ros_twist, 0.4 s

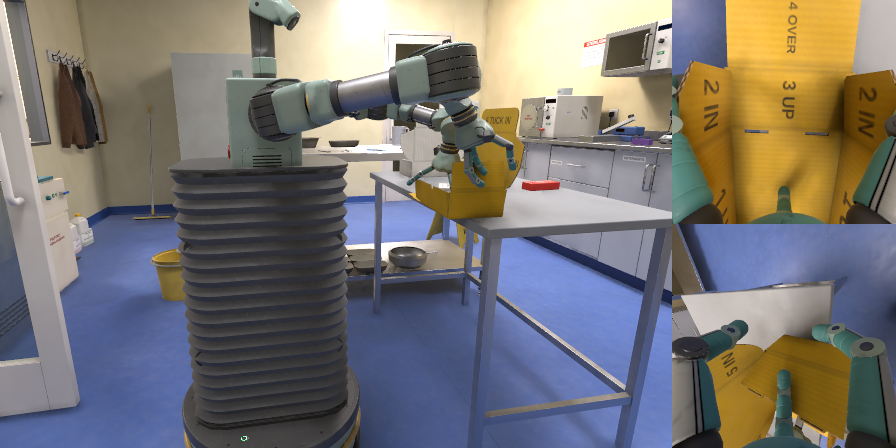R 582 -173 934, 49 -2 -87, -69 59 -41, 78, tips 0 -53 147, 38 22 146, -37 22 146. L 592 138 828, 0 29 -96, 87 47 14, 142, tips 0 110 127, 95 -55 129, -96 -55 128. Base. Camera 9 -1133 1071, 17 95 -25, 98 -17 -1

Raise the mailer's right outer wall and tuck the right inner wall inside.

right_twist: {linear: {x: 0.026, y: 0.062, z: -0.047}, angular: {x: 0.01, y: -0.08, z: 0.00}}
right_gripper: {position: 0.088}
right_thumb: {thumb_x: 0.000, thumb_y: -0.016, thumb_z: 0.002}
right_index: {index_x: 0.045, index_y: 0.026, index_z: 0.007}
right_middle: {middle_x: -0.060, middle_y: 0.034, middle_z: 0.007}
left_twist: {linear: {x: 0.000, y: 0.000, z: 0.000}, angular: {x: 0.00, y: 0.00, z: 0.00}}
left_gripper: {position: 0.142}
left_thumb: {thumb_x: 0.000, thumb_y: -0.002, thumb_z: 0.000}
left_index: {index_x: 0.003, index_y: 0.000, index_z: -0.002}
left_middle: {middle_x: 0.000, middle_y: 0.000, middle_z: 0.000}
cmd_vel: {linear: {x: 0.000, y: 0.000}, angular: {z: 0.000}}
